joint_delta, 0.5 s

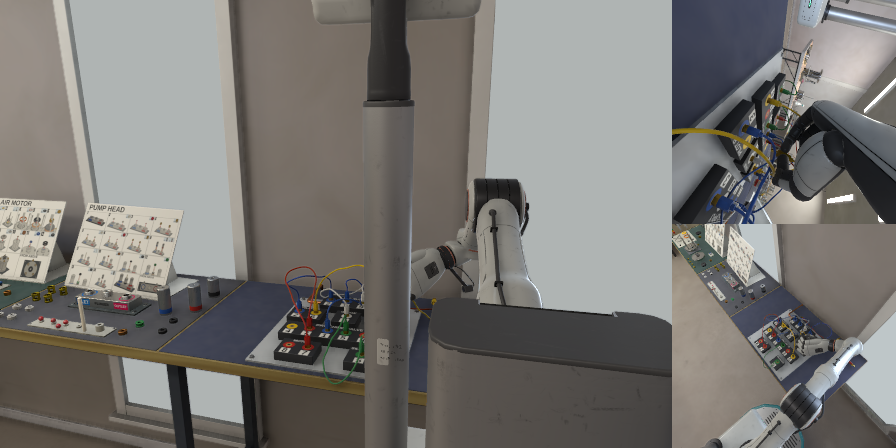R joints -5 52 70 -78 -124 17, 631 303 955, 13 91 -40, -99 13 -3, 0, tips 24 51 155, 26 77 157, 9 64 89, -14 61 80, -32 59 72. Torso joints 500. Base. Camera -566 71 1477, 93 26 -26, 27 -96 -2

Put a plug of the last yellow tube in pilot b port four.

R494534484497500461501t502513494i503487493m500500501r500500500l501500501 B500500500
